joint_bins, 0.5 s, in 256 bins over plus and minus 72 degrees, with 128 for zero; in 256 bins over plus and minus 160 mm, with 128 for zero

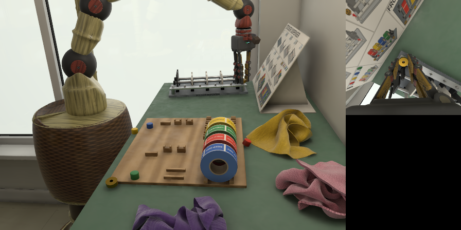R joints -25 24 23 75 0 59 -107, 629 281 70, 0 -1 -100, -74 -67 0, 27. Torso joints 91. Camera 690 -1101 450, -25 90 -36, 97 24 -7

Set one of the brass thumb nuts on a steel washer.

128 128 128 128 128 129 128 81 128
